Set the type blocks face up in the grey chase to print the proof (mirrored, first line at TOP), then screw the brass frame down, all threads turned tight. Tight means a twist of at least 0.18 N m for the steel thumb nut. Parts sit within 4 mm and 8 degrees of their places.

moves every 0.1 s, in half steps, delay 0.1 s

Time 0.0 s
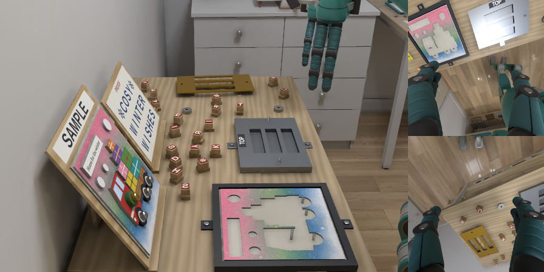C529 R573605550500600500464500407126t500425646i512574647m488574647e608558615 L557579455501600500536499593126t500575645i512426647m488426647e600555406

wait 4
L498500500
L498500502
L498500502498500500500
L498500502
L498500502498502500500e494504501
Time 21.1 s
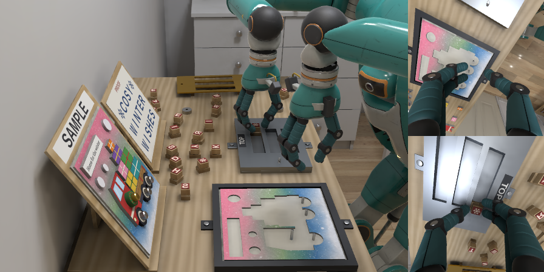C529 R532626499497600498407497463021t500481646i512518647m488519646e527570574 L548614434500600500593500538029t500523646i512478646m488478646e607558388

R490434524502504498500e504458524 L503500530
R481440554502510498500 L504500556
R470464586500514498500 L504502583e449496521
R462484610500518498500 L506504605
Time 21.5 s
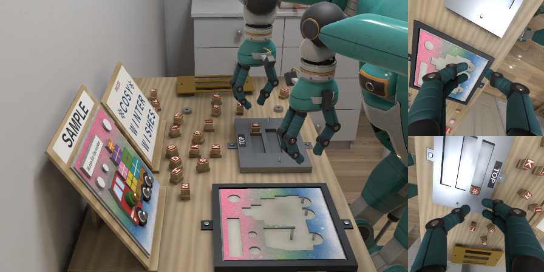C529 R528616509498600498405498469021t500481646i512518647m488519646e528563585 L549614445500600500593500537029t500523646i512478646m488478646e600558391

R457492619502520498500 L506502621
R459492617502520498500e528494607 L507502625
R459494615502518498500e535488598 L509504626
R461494606502516500500 L509504626
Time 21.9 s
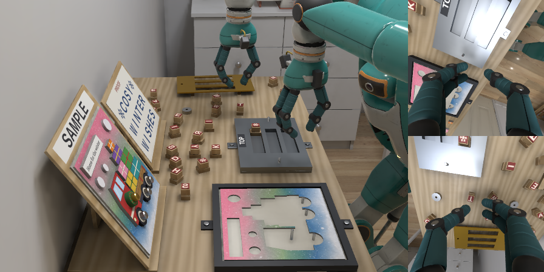C529 R517614538499600499401499485021t500481646i512518647m488519646e534562608 L551615475500600499593500537029t500523646i512478646m488478646e580558403

R469496591502516500500 L507504627
R475496567502512500500 L507502623e422490603
R483498545502508500500 L509502624500500502500
R492498524 L509502624
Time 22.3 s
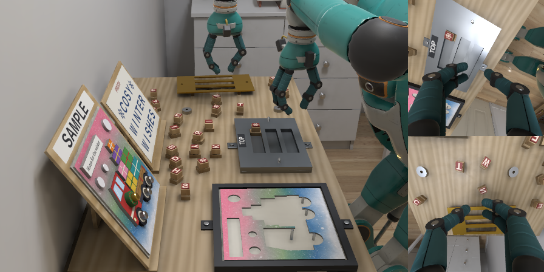C529 R513614551500600500400500493021t500481646i512518647m488519646e540562620 L552615503499600499593501537029t500523646i512478646m488478646e563557425

R497500509 L507504625
L507504623
L509504624
L509502626e484492622
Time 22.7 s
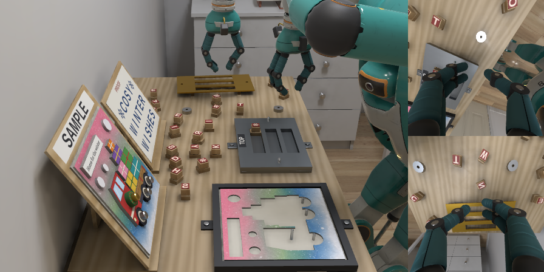C529 R512614551500600500400500493021t500481646i512518647m488519646e540562621 L554616526499600498593501537029t500523646i512478646m488478646e553557452

L509502624
L509508610
L506520592
L503526562
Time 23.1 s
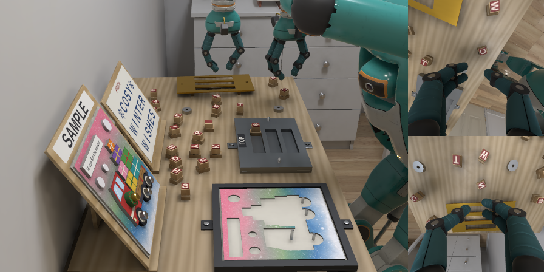C529 R513613552500600500400500493021t500481646i512518647m488519646e540562620 L556618550499600498593502537029t500523646i512478646m488478646e553557476

L501528532
L499522508
hold
hold
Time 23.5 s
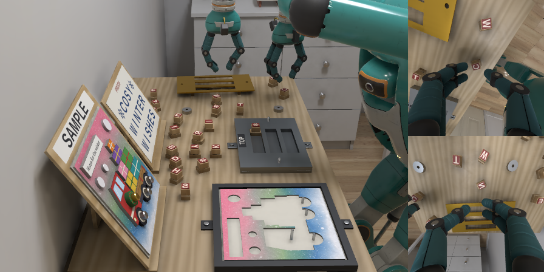C529 R513614551500600500400500493021t500481646i512518647m488519646e540562620 L556623555499600499593502537029t500523646i512478646m488478646e553560480

hold
hold
hold
L500514502
L502528502
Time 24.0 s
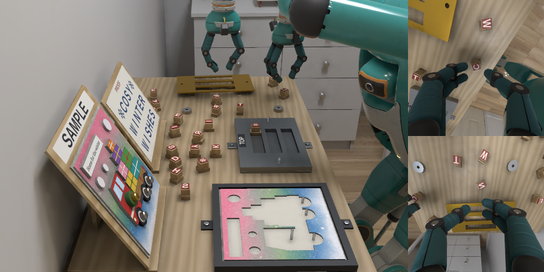C529 R513614551500600500400500493021t500481646i512518647m488519646e540562620 L556624555499600499593502537029t500523646i512478646m488478646e553561480

L502536502
L500536502
L500530500
L500520500
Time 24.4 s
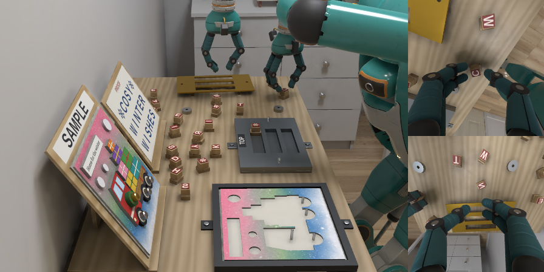C529 R513614551500600500400500493021t500481646i512518647m488519646e540562620 L556631555499600499593502537029t500523646i512478646m488478646e553565481

L500512500
hold
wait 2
Lt500495500i500505500m500505500
hold
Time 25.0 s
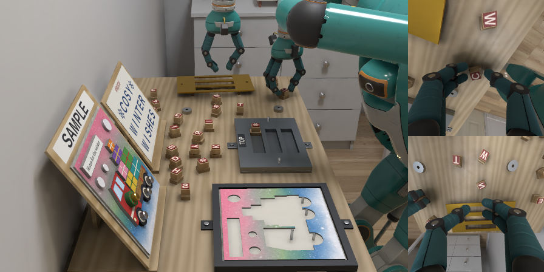C529 R513614551500600500400500493021t500481646i512518647m488519646e540562620 L556632555499600499593502537029t500523646i512478646m488478646e553565481

Lt500495500
Lt500499500i500501500m500501500
Lt500493498i500505499m500505499
Lt500498500i500502500m500502500
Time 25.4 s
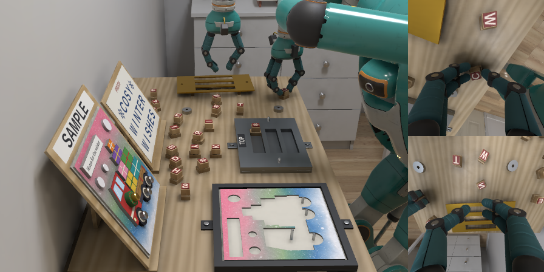C529 R513614551500600500400500493021t500481646i512518647m488519646e540562620 L556632555499600499593502537018t500518645i512483646m488483646e553565481

Lt500494498i500504499m500504499
Lt500491496i500506497m500508497
R499500508 L500490500t500490496i500507498
R500500522 L502472500t500493497m500509497
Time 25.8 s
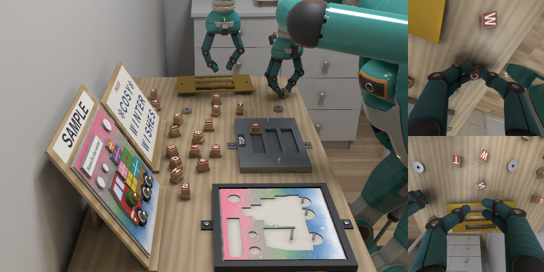C529 R512614552500600500400500493021t500481646i512518647m488519646e541562621 L556632555499600499593502537011t500513644i512489644m488483646e553565481

R500500538 L502450498500498500500t500495498i500501500
R501500551 L499432494500494500500t500496499m500507498
R500500547 L492436477500474502500t500497500i500498501
R500500535 L481458450501446504500t500498500i500498501m500506499
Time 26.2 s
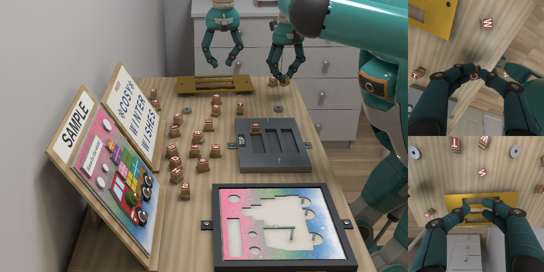C529 R513614561499600500400499493021t500481646i512518647m488519646e546561628 L555619553498600499589502545011t500514644i512490644m488483646e553558478

R499500518 L474480429503426506500t500498500i500497501m500505499
R499500506 L472494422503420506500t500499500i500497501m500504499e501474421
L472498420505416505500t500500499i500497501m500503499
L472500422505414505500i500497501
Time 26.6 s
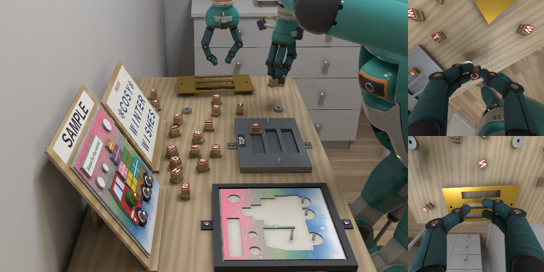C529 R512613564500600500400500493021t500481646i512518647m488519646e547561630 L549616536493600500549504587013t500515645i512487645m488483647e554552461

L472502422505416505500t500500499m500502499
L470500420507416505500t500499500m500503499
L472500422509418505500t500496499i500501499m500504498
L472500422509416505500t500494498i500504499m500506498
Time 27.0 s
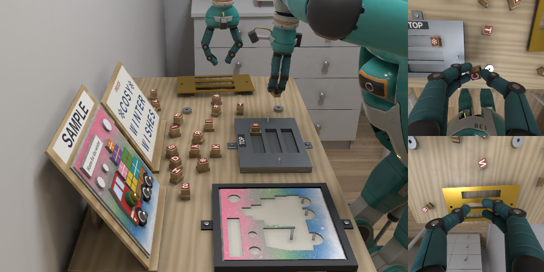C529 R512614564500600500400500493021t500481646i512518647m488519646e547561630 L542617517489599500480498598014t500515645i512486646m488484646e556551444

L473500424509416505500i500503499e525490433
L471500424509416507500e529488432
L470500422511416506500t500496499e531496432
L472498422513420506500t500497499e535496433
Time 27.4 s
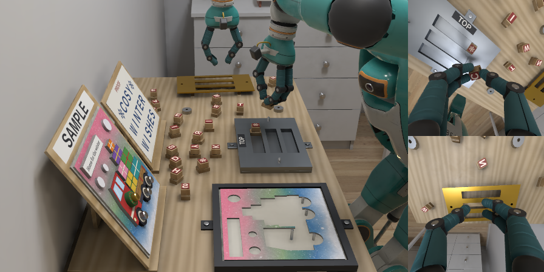C529 R512613564499600500400499493021t500481646i512518647m488519646e547561630 L536616502485599500432490572012t500515644i512488645m488483646e563549429

L476514429511428504500i500499500
L478528445509440505500t500498500m500504499
L486538464507460503500
L493536485504482501500
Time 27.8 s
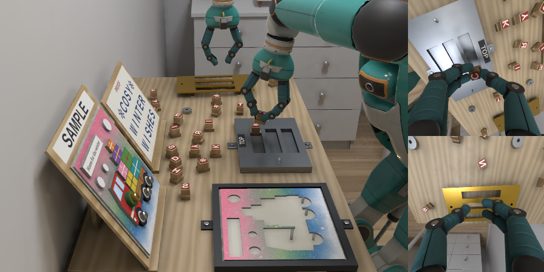C529 R512614564500600500400500493021t500481646i512518647m488519646e547561630 L532623489482598500407483534013t500515645i512487645m488483646e567552420

L499524496i500499501
Lt500498499m500503499
Lt500499500i500498501
hold
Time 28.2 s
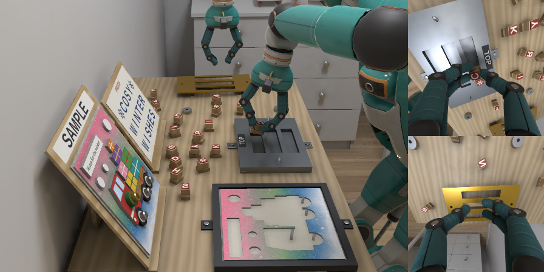C529 R512614564500600500400500493021t500481646i512518647m488519646e547561630 L532625489482598500407483533014t500516646i512486646m488483646e567554419

Lm500502500
Lt500499499
Li500499500
hold
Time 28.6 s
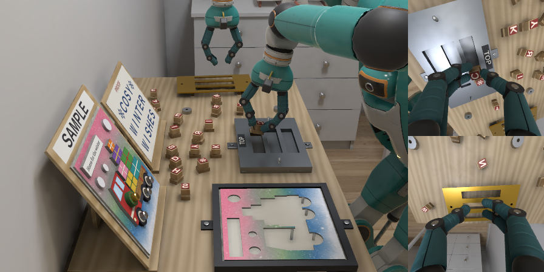C529 R512614564500600500400500493021t500481646i512518647m488519646e547561630 L532625489482598500407483533015t500516645i512485646m488483647e567554419

Lm500502499
L497504507498502500500t500499500
L495512517496504501500t500498500i500501500m500503499
L495514521496504501500t500497499m500504499
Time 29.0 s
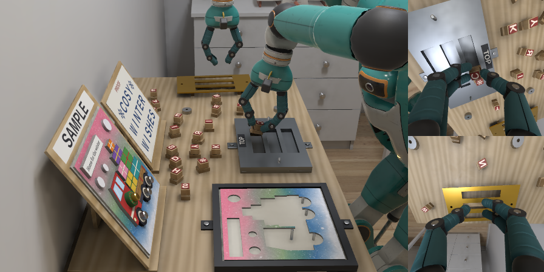C529 R512614564500600500400500493021t500481646i512518647m488519646e547561630 L531626491481598499408483535015t500516645i512485646m488483647e566554421

L499510516
L499508508m500503499
L500508502t500499500
L500506500m500502499
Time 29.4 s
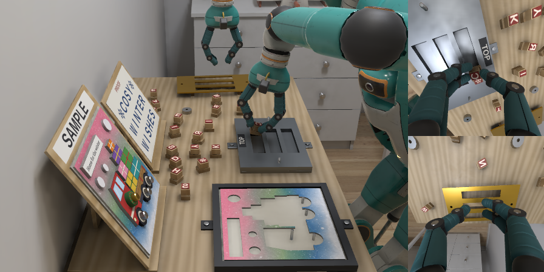C529 R512614564500600500400500493021t500481646i512518647m488519646e547561630 L531628493481598498408483536014t500515645i512486646m488483647e564555424

L502504500500500498500i500499500
L500504500498500490500
L496502501500500476500t500499500
L492502501500500474500
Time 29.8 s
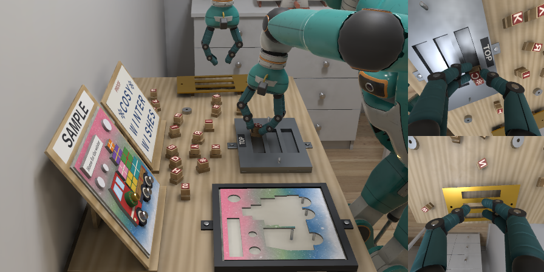C529 R512614564500600500400500493021t500481646i512518647m488519646e547561630 L531629493490599498407492536015t500516646i512485646m488483646e563557425

L494506503501500482500
L496508503500500490500m500501500
L498508502
L498506500500500498500
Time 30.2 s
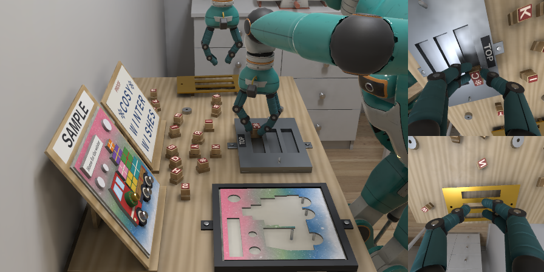C529 R512614564500600500400500493021t500481646i512518647m488519646e547561630 L531630494499600498407500536015t500516646i512485646m488483647e561559427

hold
L500502500
hold
hold
hold
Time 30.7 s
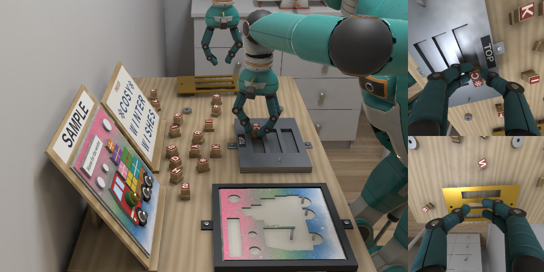C529 R512614564500600500400500493021t500481646i512518647m488519646e547561630 L530631494500600498407501536015t500516646i512485646m488483647e561559427

Rt500496500i500503500m500503500 Lm500501500
Lt500501500m500501500
Rt500497500 Lt500502500i500498500m500498500
Lt500503500m500497500
hold
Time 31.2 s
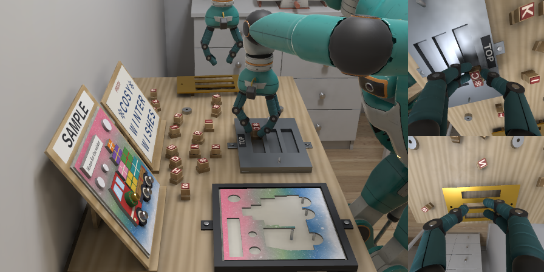C529 R512614564500600500400500493027t500477646i512521647m488521646e547561630 L530631494500600498407501536019t500518646i512483646m488481647e561559427

Lt500502500m500500499
R490500491 L500490500m500501500
R476502478498500500500 L500474500i500499501e504480501
R454504459496500501500 L497454492500498500500i500499500
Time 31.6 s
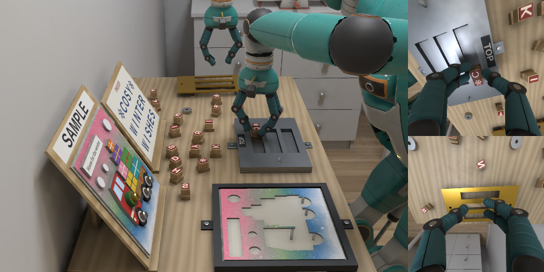C529 R509614561500600499400500493027t500477646i512521647m488522646e545562628 L530627494500600498407501536021t500520646i512482647m488481647e561557427

R433504442494500503500e458508442 L493436483500492500500
R414506425492500503500e450510423 L485438458500480500500
R407506417490500504500e450512411 L473462425502466500500
R402508413490500504500 L463480403502454500500
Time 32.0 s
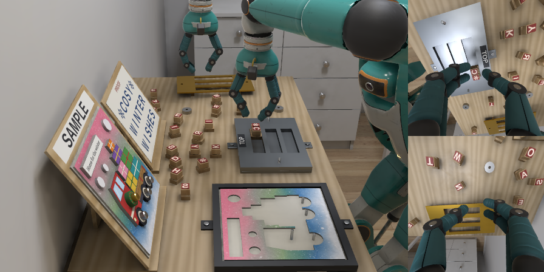C529 R490615544498600493400498493027t500477646i512521647m488522646e535564612 L526616482500600499401500517021t500520646i512482646m488481647e566551422

R398506412491500506500 L459488391502448500500
R407514419493500505500 L461494391500450500500
R423522430493500505500 L461494393500450500500
R445528451 L465494402500454502500
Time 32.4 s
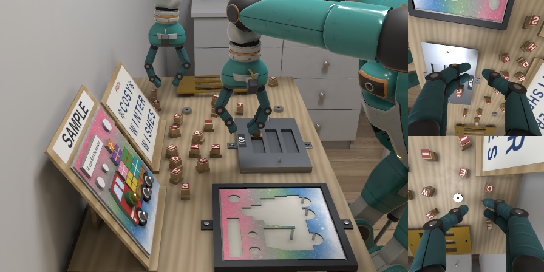C529 R473618529496599488400495493027t500477646i512521647m488522646e528568588 L518614461501600499401500483021t500520646i512482646m488481647e574552411

R469530473 L470494418500462502500
R488522490498500502500 L478496441500472500500
L485498462500482500500
R500502502 L492498479500490500500
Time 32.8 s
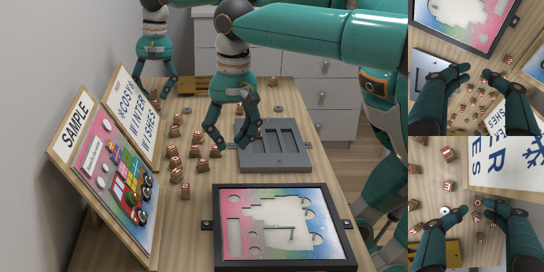C529 R469623525495599487400494493027t500477646i512521647m488522646e527571582 L513614447500600500408500462021t500520646i512482646m488481647e577553408

hold
L500500500
hold
hold
hold
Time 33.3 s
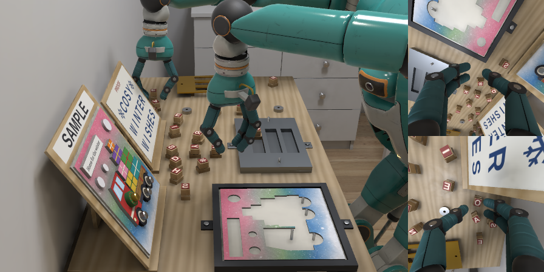C529 R469623525495599487400494493027t500477646i512521647m488522646e527571583 L513613446500600500408500460021t500520646i512482646m488481647e577553407

R498514498500498500500
R493526495 L500500500
R493534495500496500500
R495534495
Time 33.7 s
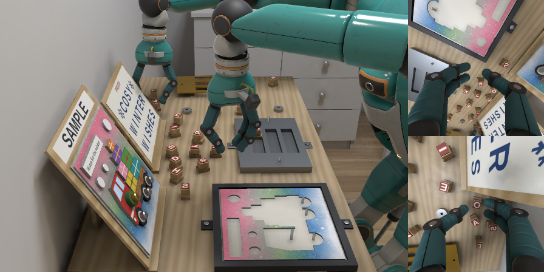C529 R468627525495599487401494492027t500477646i512521647m488522646e527573581 L513613446500600500408500460021t500520646i512482646m488481647e577553407

R499532496
R499520496
R500510498
hold
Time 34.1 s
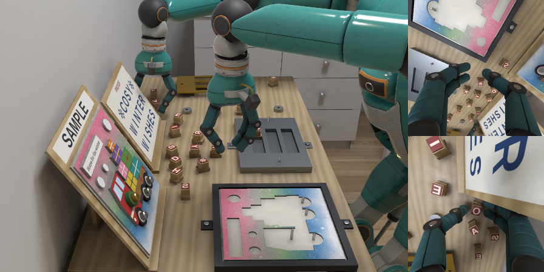C529 R468632524495599487401494491027t500477646i512521647m488522646e527576581 L513613446500600500408500460021t500520646i512482646m488481647e577553407

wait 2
Rt500506500i500495500m500495500
hold
Rt500506500i500495500
Rt500501500i500499500m500499500
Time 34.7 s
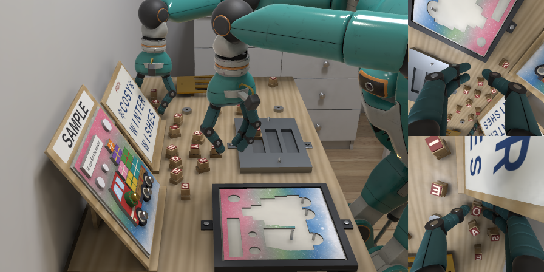C529 R468632524495599487401494491018t500482646i512518647m488518646e527576581 L513613446500600500408500460021t500520646i512482646m488481647e577553407

Rt500506498i500495499m500496499
Rt500501500i500498500m500497500
R500490502t500505498i500497499m500497499
R501470504t500507497i500495498m500495498e501478506
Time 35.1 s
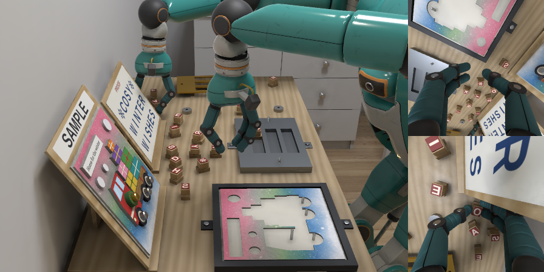C529 R468632524495599487401494491013t500485645i512514646m488516647e527576581 L513613446500600500408500460021t500520646i512482646m488481647e577553407

R509448507 Le502492502
R520432509t500505498i500497499
R546436506t500503499m500494498
R580464505
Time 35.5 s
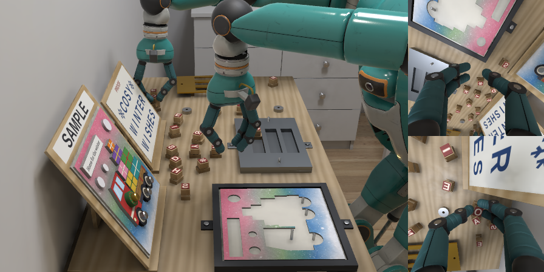C529 R473619526495599487401494491009t500487644i512510645m488516646e528569587 L513613446500600500408500460021t500520646i512482646m488481647e578552408

R606486504502492502500
R618496502503474504500e516490568
R608498500505452505500i500501500
R575500499507432507500m500495498
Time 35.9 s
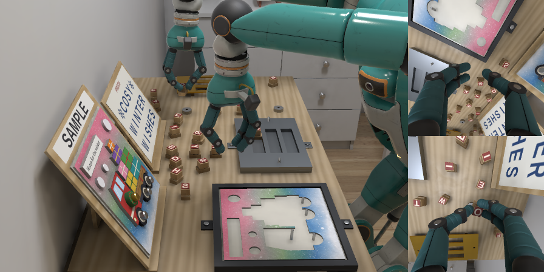C529 R494617526494599488403491478009t500487644i512510645m488516646e531566601 L513613446500600500408500460021t500520646i512482646m488481647e577552408

R547502500510416509500t500502500m500495499
R531502501512412508500
R527500502512412508500t500503499e500498498
R526500500511412506500e500496498
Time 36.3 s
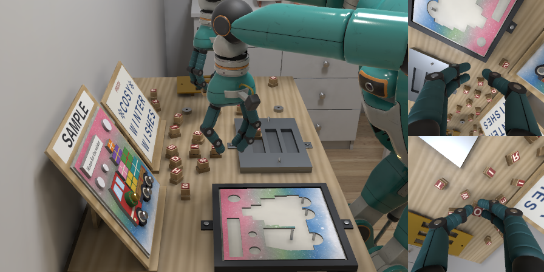C529 R504617527494599491434489426010t500486645i512511645m488516646e531567602 L513613446500600500408500460021t500520646i512482646m488481647e578552408

R526500500511412506500t500502499i500501501m500497499e500496498
R526500500511412506500t500501500e500498498
R527498502511412506500e500498498
R527500502511412504500t500501500i500501500m500498499e500498498
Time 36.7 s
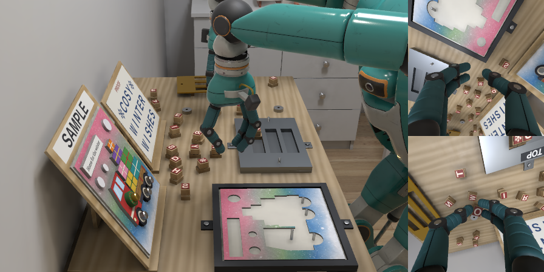C529 R511617527493600496503496400011t500486645i512512646m488516647e531566602 L513613446500600500408500460021t500520646i512482646m488481647e578552408

R524500500511414502500t500501500e500498498
R526500500511412502500e499498496
R527500502511412502500t500501500i500501501e499500496
R527500502513412502500m500499500e499498496
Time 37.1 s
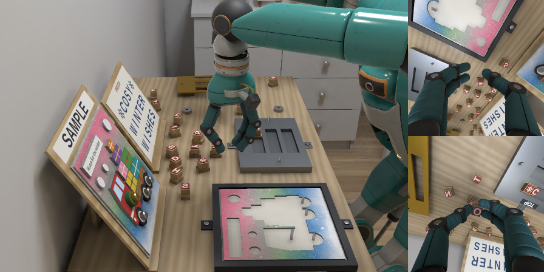C529 R517617527493600499563503423012t500485646i512513646m488516646e531566601 L513613446500600500408500460021t500520646i512482646m488481647e578552408

R526500500513412502500
R526502500512414500500
R526502500512412500500
R527500502512412498500i500501500
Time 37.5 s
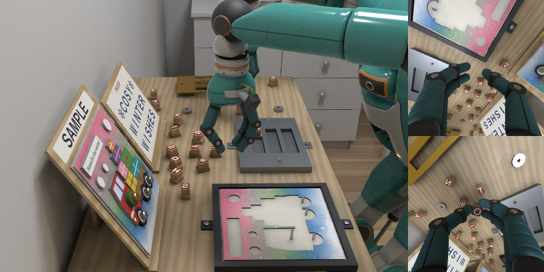C529 R522617527492600503597509479013t500486646i512514647m488517647e531566600 L513614446500600500408500460021t500520646i512482646m488481647e577552408

R527498502512412498500
R527500502511412496500t500500499e499494492
R527500502513412496500
R526500500513412496500
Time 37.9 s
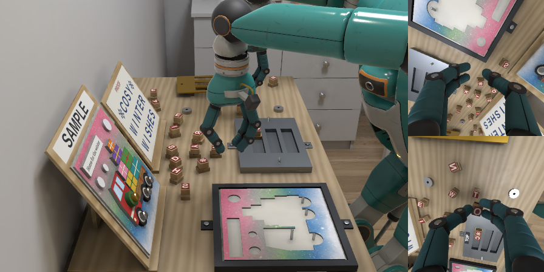C529 R528617528491599506590505543013t500485645i512514647m488517647e530566598 L513614446500600500408500460021t500520646i512482646m488481647e577552408

R526500500513412496500t500501500i500499500
R527504502513414494500t500504499i500497499m500496499
R522514500511426494500t500505499i500496499
R516542499507448495500t500504499i500498499
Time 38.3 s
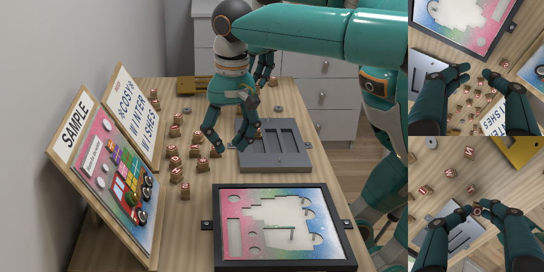C529 R534618528490599510548496588011t500486645i512512646m488516647e529567596 L513613446500600500408500460021t500520646i512482646m488481647e578552408

R508558501506470497500t500502500m500497499
R504550501502488498500t500501500i500501500
R502532500500496500500m500498499e500508500
R500514500t500501500i500502501e500500502
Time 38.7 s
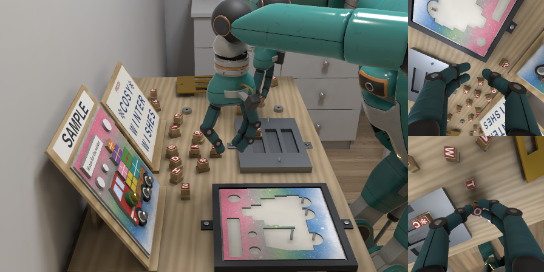C529 R535628528491599511535493594011t500486646i512512646m488516647e529572596 L513613446500600500408500460021t500520646i512482646m488481647e578552408

hold
hold
Rt500500499
Rm500499500
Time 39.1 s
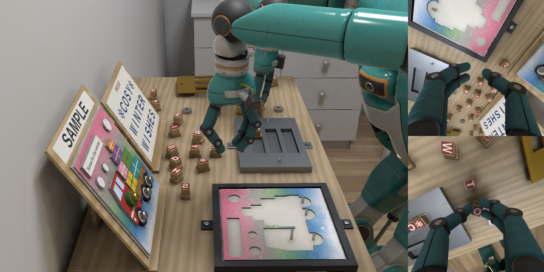C529 R535629528490599510535494594012t500486646i512513646m488516646e529572596 L513613446500600500408500460021t500520646i512482646m488481647e578552408

hold
Rt500501500
Rm500498500
R500504498t500502500m500497499
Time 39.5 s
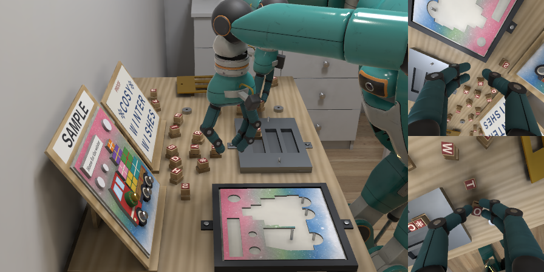C529 R535628528490599510535494594013t500485646i512513646m488516647e529572596 L513613446500600500408500460021t500520646i512482646m488481647e578552408

R499514496504500499500
R499520496508500499500
R498516498m500499500
R500510500
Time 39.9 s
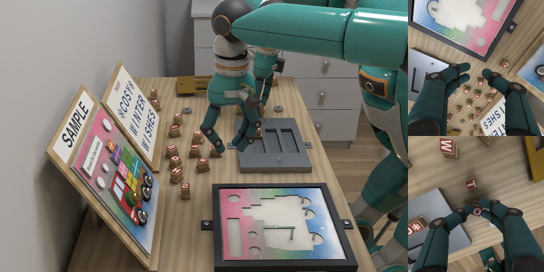C529 R535632528491599514535490593012t500485646i512513646m488516647e528574593 L513613446500600500408500460021t500520646i512482646m488481647e577552408

hold
Rt500501500
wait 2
Rm500499500
Rt500500499m500499500
